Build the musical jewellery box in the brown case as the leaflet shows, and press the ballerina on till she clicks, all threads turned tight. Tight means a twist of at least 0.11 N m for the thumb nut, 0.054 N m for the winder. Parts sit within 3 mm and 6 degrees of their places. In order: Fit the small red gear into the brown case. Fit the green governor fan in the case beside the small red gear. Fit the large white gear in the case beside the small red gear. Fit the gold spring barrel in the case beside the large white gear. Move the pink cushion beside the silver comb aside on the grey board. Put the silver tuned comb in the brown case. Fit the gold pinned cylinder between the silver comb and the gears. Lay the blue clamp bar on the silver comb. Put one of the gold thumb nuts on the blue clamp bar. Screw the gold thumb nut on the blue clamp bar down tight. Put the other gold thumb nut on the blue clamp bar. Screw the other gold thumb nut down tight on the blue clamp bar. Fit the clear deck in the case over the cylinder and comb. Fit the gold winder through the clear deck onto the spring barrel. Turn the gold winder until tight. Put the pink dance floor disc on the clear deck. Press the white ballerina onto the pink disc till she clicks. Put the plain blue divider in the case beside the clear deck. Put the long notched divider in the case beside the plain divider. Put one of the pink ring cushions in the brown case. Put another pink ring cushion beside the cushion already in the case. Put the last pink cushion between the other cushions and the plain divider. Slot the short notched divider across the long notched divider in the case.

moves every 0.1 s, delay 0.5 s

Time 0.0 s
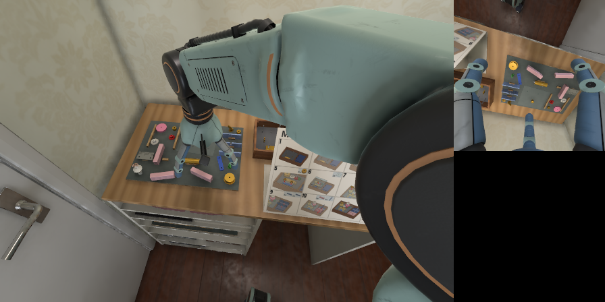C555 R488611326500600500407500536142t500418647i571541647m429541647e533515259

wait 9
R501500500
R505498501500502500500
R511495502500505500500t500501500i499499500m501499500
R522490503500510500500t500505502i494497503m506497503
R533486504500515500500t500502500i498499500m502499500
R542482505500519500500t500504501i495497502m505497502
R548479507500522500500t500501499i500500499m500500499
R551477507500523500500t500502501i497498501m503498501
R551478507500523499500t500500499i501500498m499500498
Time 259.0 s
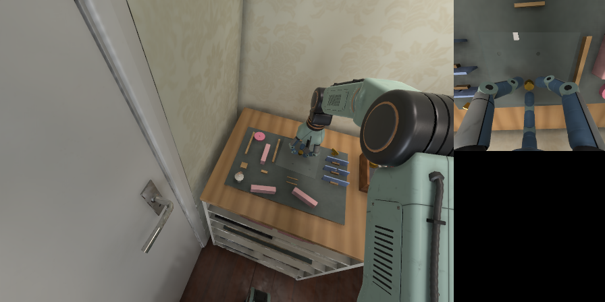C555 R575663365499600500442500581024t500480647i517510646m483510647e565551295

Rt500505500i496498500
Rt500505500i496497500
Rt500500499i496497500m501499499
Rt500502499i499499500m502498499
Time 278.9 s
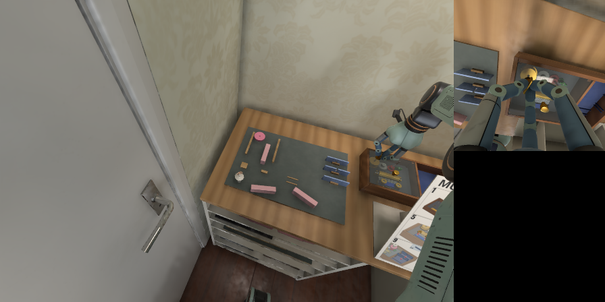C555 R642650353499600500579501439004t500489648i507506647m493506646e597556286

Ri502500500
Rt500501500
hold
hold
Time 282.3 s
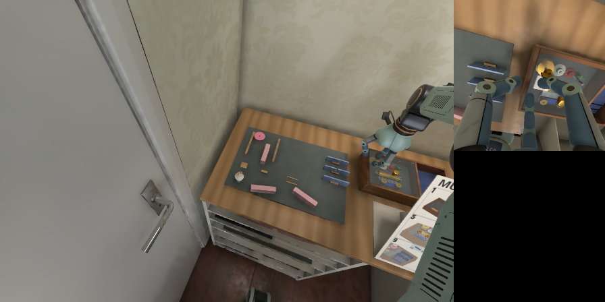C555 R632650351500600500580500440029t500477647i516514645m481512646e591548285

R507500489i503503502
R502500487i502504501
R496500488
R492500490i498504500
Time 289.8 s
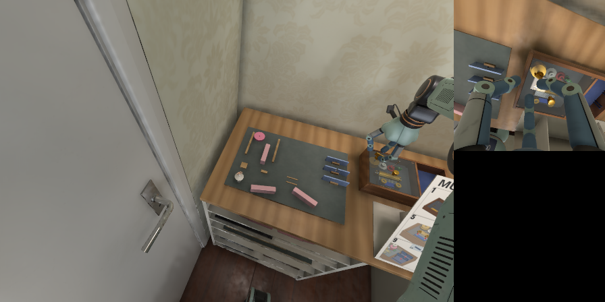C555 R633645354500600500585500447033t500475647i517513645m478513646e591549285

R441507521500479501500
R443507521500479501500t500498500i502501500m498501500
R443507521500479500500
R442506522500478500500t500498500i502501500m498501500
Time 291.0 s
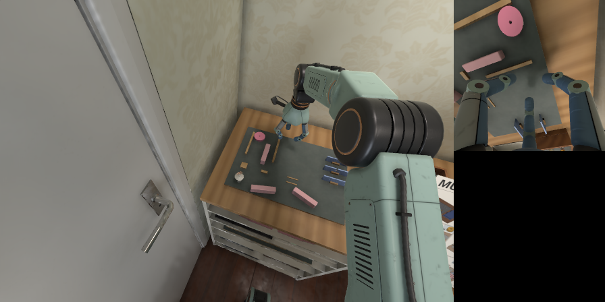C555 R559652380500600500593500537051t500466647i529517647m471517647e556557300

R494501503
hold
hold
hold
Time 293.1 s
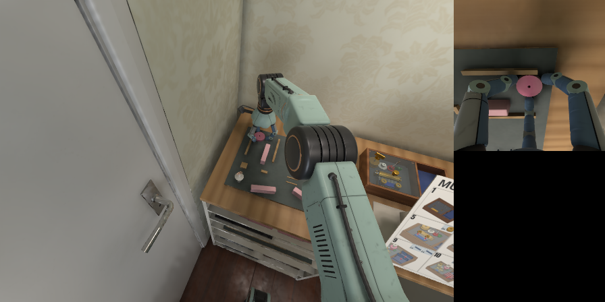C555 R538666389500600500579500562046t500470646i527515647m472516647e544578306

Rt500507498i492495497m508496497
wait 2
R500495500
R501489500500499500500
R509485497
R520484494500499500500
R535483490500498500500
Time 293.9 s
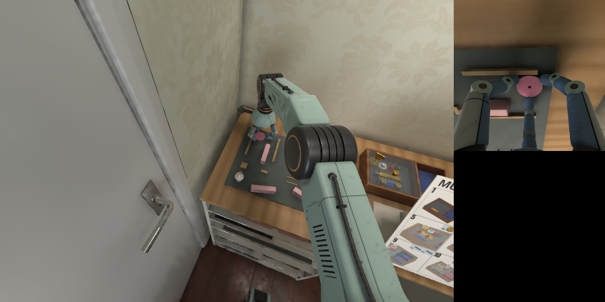C555 R538666389500600500579500562041t500472646i525514646m475515647e544578306

R546485485
R553487483500498500500
R553489483500497500500
R554489483499497500500
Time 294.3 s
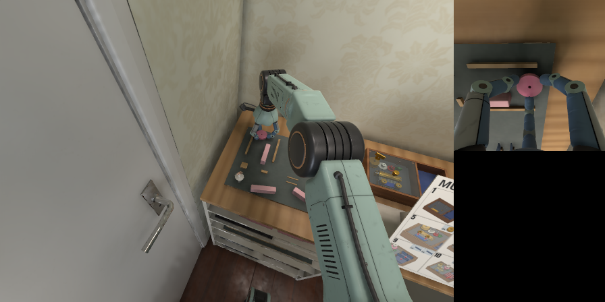C555 R540661388500600500578500563041t500472646i525514646m475515647e545574305

R554489483499497499500
R554490483
R555490483500498500500
R555490483500497500500
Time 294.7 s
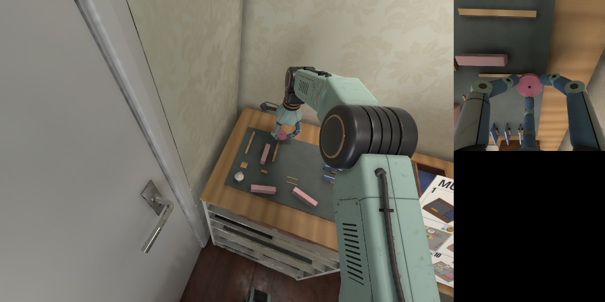C555 R560655381500600500576500565041t500472646i525514646m475515647e555561302

R555490483499497499500
R554489483499498499500
R555489483500498500500
R555490482500497500500
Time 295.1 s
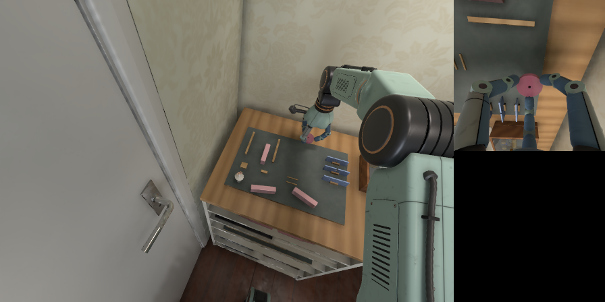C555 R584651374500600500573500568041t500472646i525514646m475515647e567553297

R554490482500497499500
R551491484500498499500
R547491485499498499500
R539493488499498499500
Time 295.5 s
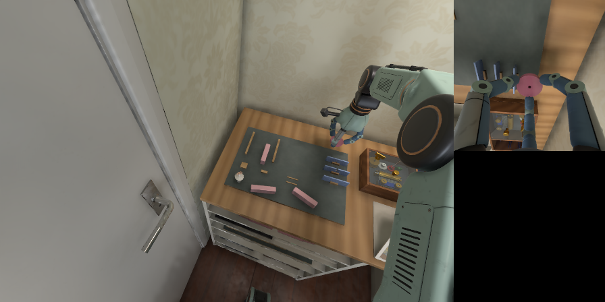C555 R607646366500600500571500571041t500472646i525514646m475515647e578550292

R529495491
R520496494500499500500
R512498496
R505499498
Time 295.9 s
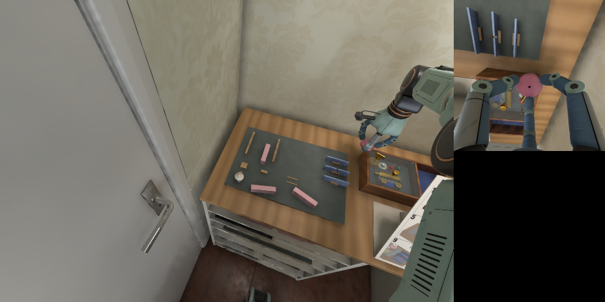C555 R630642359500600500568500573041t500472646i525514646m475515647e588550288

hold
hold
Rm506495497
hold
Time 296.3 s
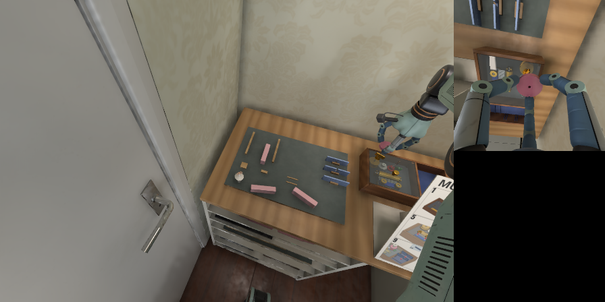C555 R641640355500600500566500575041t500472646i525514646m475515647e595553286

B499495500
B498487500
R502500499 B497479500
B496474500
B496473501
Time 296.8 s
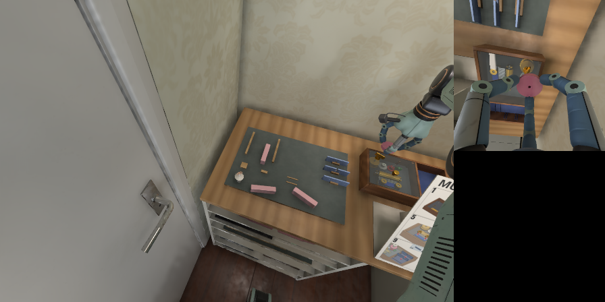C555 R642640355501600500566500575041t500472646i525514646m475514647e595554286

B496476501
B497483500
B499492500
hold
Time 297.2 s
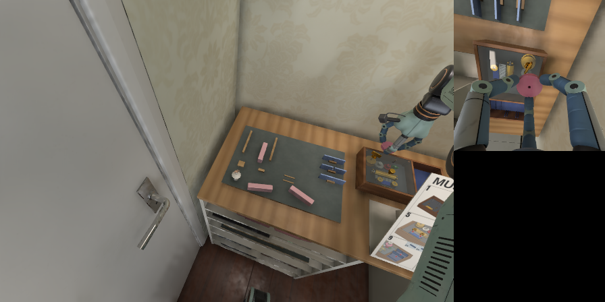C555 R642640355501600499566500575041t500472646i525514646m474514646e597554285

Rm507497498
hold
hold
hold
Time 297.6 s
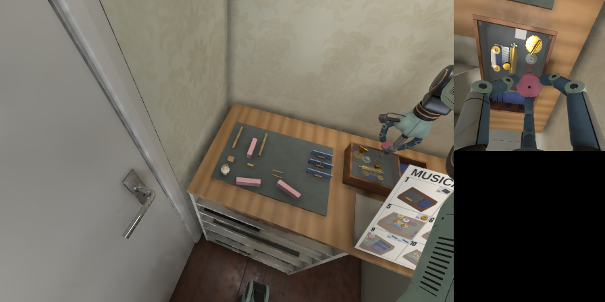C555 R642640355500600500566500575041t500472646i525514646m474514646e595554286

hold
R500504499
R501509498
R502514499
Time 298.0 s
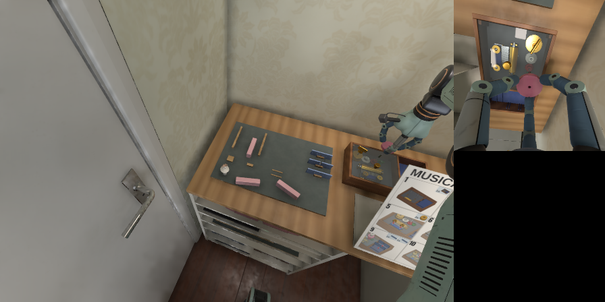C555 R642640355501600500566500575041t500472646i525514646m475514646e595554286

R501516500
R500513500
R500509500
hold
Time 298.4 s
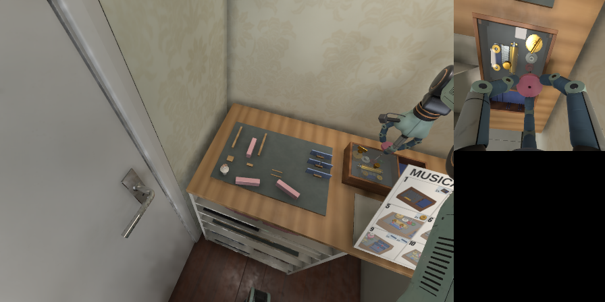C555 R642641354501600499566500575041t500472646i525514646m475514646e596554286

hold
hold
hold
R500503501
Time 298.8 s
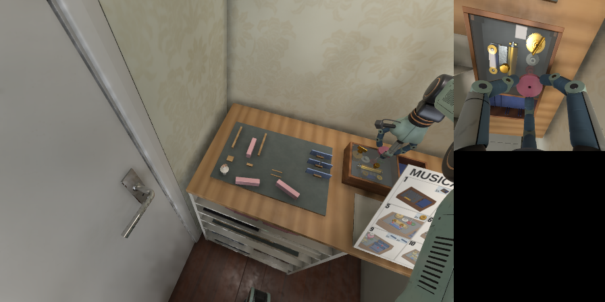C555 R643647354501600499566500575041t500472646i525514646m475514646e596556286

R500505502499500500500
R500504501
R500502500
hold
hold
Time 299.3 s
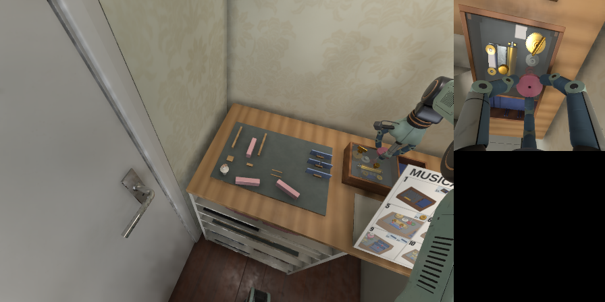C555 R643647354501600500566500575041t500472646i525514646m475514646e596556287

R500501500
hold
R501502500
R501503500
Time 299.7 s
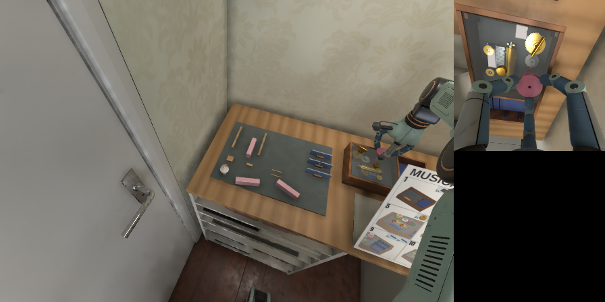C555 R643649355501600499566501575041t500472646i525514646m475514646e596558287

R500503500
R500503500
R500504500
R501505500
R500505500
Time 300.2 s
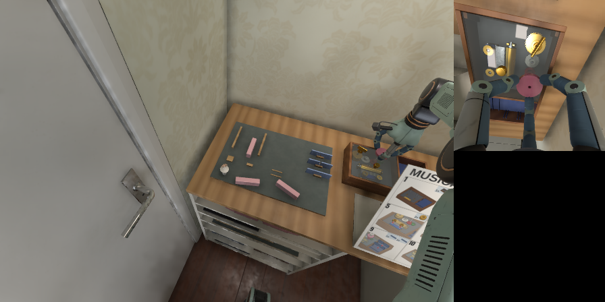C555 R643649355501600499566501575041t500472646i525514646m475514646e597558287

R500506500
R500506500
R500506500
R500504499
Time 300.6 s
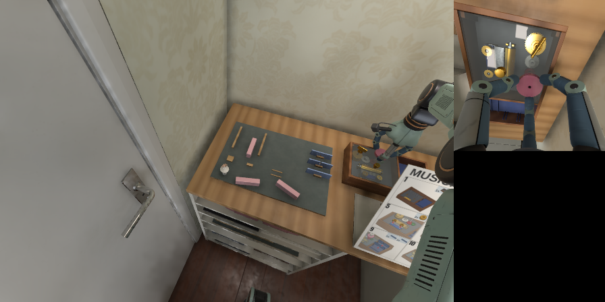C555 R643651355501600499566501575041t500472646i525514646m475515646e597559288

R500502500
hold
hold
Rt500504499i494497499m505497499
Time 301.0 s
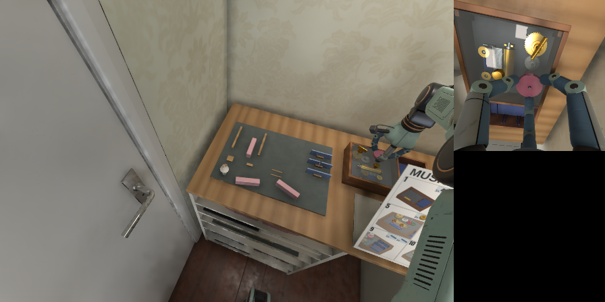C555 R643653355501600499566501575041t500472646i525514646m475514646e597560288

Rt500501500i498499500m502499500
Rt500499500i501501500m499501500
Rt500497500i503502500m497502500
Rt500495500i505503500m496502500
Ri504502500
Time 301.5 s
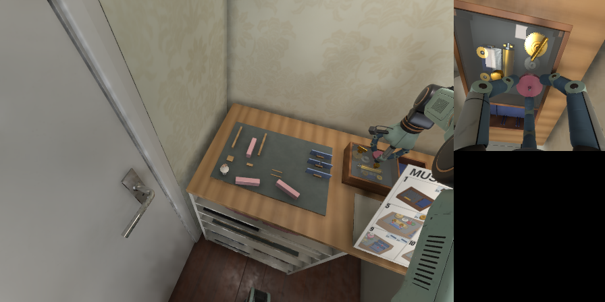C555 R643654355501600499566500575041t500472646i525514646m475515646e597561288

Rm497502500
Rt500498500i503502501
hold
Ri503502501
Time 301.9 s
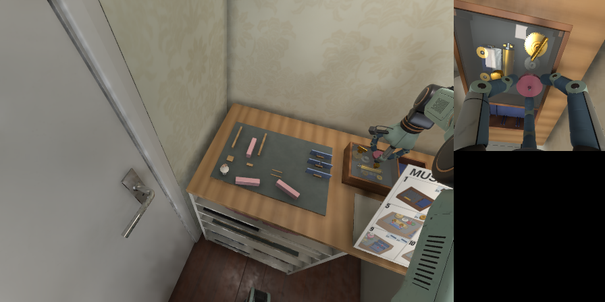C555 R643654355501600499566500575045t500470647i526515646m473516647e597561288

hold
Rt500501500
R500501500i504502501
R500500500
R500495500
R499487500m502499500
R492476500500499500500i499500500m501499500
R482470499500496501500
R465475498500493501500t500504499i494497499m504497499
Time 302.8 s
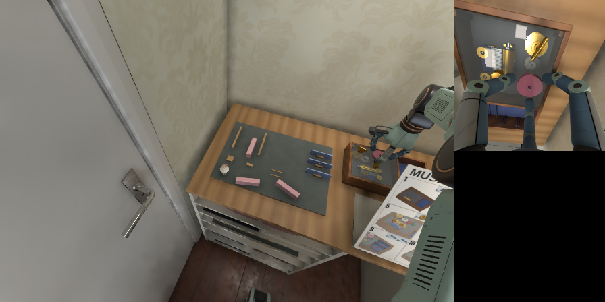C555 R643654355501600499566500575052t500466647i529516646m470518647e597560288

R449484497500490500500t500502500i496498500m502499500
R440491496500488500500t500504499i494497499m505497499
R438496496500487500500t500501500i498499500m501499500
R439499496500487501500t500504499i495497498m505497499
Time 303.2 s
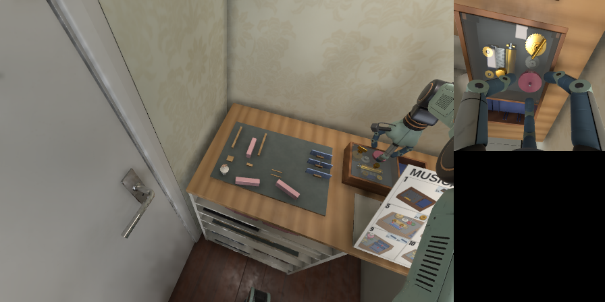C555 R640647355501600499565500576053t500467647i532518647m471517647e594554286

R439500496500487501500t500499500i501500500m499501500
R439500496500488501500t500503499i495497499m505498499
R438500496499488501500t500501501i500500501m501500501
R438500496499487501500t500503500i496498499m504498499
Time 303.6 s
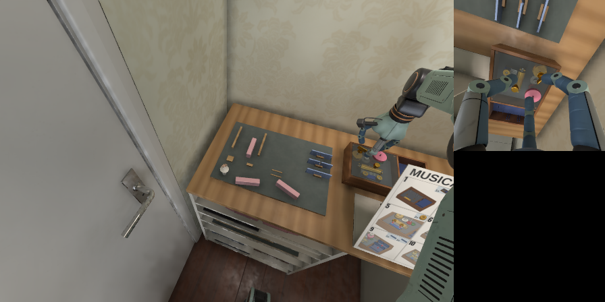C555 R622641353501600499555500584046t500469646i527516647m473515646e585542284

R438500496500487501500t500502501i500500501m500500501
R438500496500488501500t500502499i496498499m504498499
R439500496500488500500t500502501i499500501m501499501
R438500496500487500500t500503499i496498499m504498499
